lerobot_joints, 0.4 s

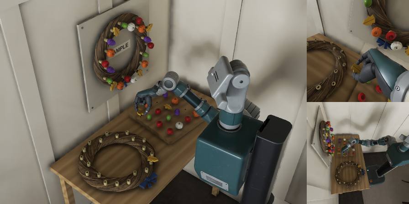R joints 22 31 -2 107 46 -83 19, 567 -215 156, 3 34 -94, 100 3 4, 18, tips 15 23 124, 15 68 125, 6 44 65, -10 41 58, -22 41 53. Torso joints 654. Base. Camera -247 903 1317, 43 -65 -62, -83 -56 0
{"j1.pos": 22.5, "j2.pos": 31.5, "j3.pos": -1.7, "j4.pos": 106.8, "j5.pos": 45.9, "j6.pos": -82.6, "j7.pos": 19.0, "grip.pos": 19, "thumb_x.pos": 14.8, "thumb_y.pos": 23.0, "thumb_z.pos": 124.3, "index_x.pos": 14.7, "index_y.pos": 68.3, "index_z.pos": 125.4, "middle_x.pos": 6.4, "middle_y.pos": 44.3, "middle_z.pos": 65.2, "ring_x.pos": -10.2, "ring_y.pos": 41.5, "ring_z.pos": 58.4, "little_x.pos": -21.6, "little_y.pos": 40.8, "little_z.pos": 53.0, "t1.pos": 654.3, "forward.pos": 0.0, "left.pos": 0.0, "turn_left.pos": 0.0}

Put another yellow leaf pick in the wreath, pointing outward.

{"j1.pos": 33.7, "j2.pos": 28.9, "j3.pos": -10.4, "j4.pos": 92.0, "j5.pos": 62.1, "j6.pos": -85.2, "j7.pos": -4.9, "grip.pos": 3, "thumb_x.pos": 15.2, "thumb_y.pos": 29.0, "thumb_z.pos": 123.3, "index_x.pos": 16.1, "index_y.pos": 61.8, "index_z.pos": 123.5, "middle_x.pos": 6.4, "middle_y.pos": 44.4, "middle_z.pos": 65.5, "ring_x.pos": -10.0, "ring_y.pos": 41.4, "ring_z.pos": 58.5, "little_x.pos": -21.2, "little_y.pos": 40.8, "little_z.pos": 52.9, "t1.pos": 654.3, "forward.pos": 0.0, "left.pos": -0.2, "turn_left.pos": 0.0}
